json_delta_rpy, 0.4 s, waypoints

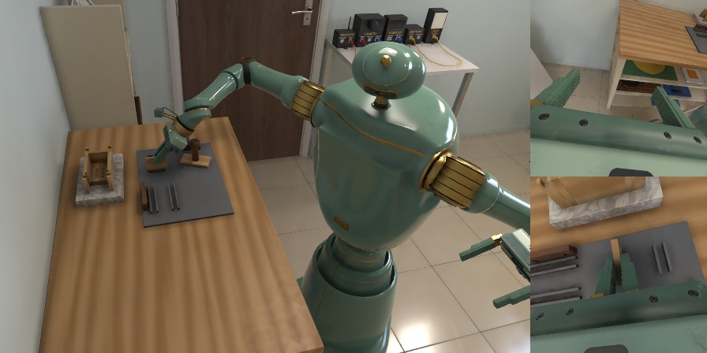R 477 -518 918, 58 -27 -77, -42 -91 0, 10. L 254 410 1063, 76 -44 -48, -51 -86 -2, 110. Base. Camera 978 507 1728, -55 -57 -62, -75 66 6

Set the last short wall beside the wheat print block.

{"right": {"position": {"x": 0.5, "y": -0.1, "z": 8.4}, "grip": 0.00}, "left": {"position": {"x": 0.2, "y": 0.0, "z": -0.1}}, "base": {"forward": 0.0, "left": 0.1, "turn_left": 0.0}}
